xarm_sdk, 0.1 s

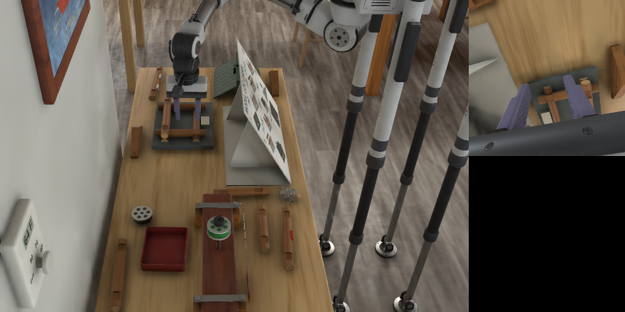R 707 177 177, 0 0 -100, 100 -3 0, 45. Base. Camera 655 1507 1094, -5 -78 -63, -100 4 3
arm.set_servo_cartesian([707.5, 176.9, 177.0, 180.0, -0.1, 88.1])
arm.set_gripper_position(350)
base.move(0.0, 0.0, 0.0)

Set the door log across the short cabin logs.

arm.set_servo_cartesian([691.4, 238.2, 189.8, 180.2, -0.2, 87.6])
base.move(-0.1, -0.2, 0.0)
